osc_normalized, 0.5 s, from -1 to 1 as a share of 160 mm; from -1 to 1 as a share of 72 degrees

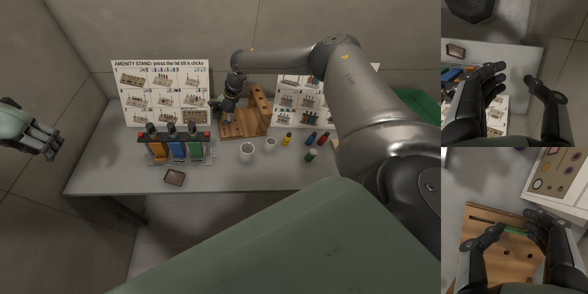R 659 -292 48, 13 21 -97, 99 6 15, 32, tips 0 -26 144, 23 23 146, 0 24 146, -23 28 147. L 556 283 284, 1 0 -100, 40 92 1, 30, tips 0 25 145, 23 -23 147, 0 -23 147, -23 -23 147. Base. Head -26 55. Camera 121 -31 668, 51 -25 -82, -43 -90 0

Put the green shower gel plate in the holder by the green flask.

[0.003, 0.002, 0.079, 0.000, 0.000, 0.000, 0.54, 0.000, -0.023, 0.008, 0.000, 0.000, 0.000, 0.000, 0.000, 0.000, 0.000, 0.000, 0.000, 0.000, 0.000, 0.000, 0.000, 0.000, 0.000, 0.53, 0.000, 0.000, 0.000, 0.000, 0.000, 0.000, 0.000, 0.000, 0.000, 0.000, 0.000, 0.000, 0.000, 0.000, 0.000, 0.000, 0.000]
